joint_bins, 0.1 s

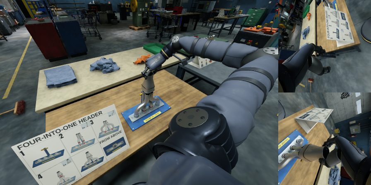R joints 52 109 -54 99 139 -63 -98, 401 -517 1106, 39 -11 -91, 28 96 0, 43, tips 15 20 124, 24 78 125, 5 77 125, -10 42 56, -22 41 51. L joints 71 50 -35 84 92 -102 -56, 560 321 1152, 18 13 -97, -13 99 11, 44, tips 15 -17 124, 24 -76 126, 6 -76 125, -10 -40 66, -22 -39 60. Torso joints 730. Base. Head -50 42. Camera 104 -65 1448, 48 -57 -67, -77 -64 0

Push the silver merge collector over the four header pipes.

128 128 127 128 128 129 127 74 128 128 128 128 128 128 128 128 128 128 128 128 128 128 128 128 128 128 128 128 128 128 117 128 128 128 128 128 128 128 128 128 128 128 128 128 128 128 128 128 128 128 128 128
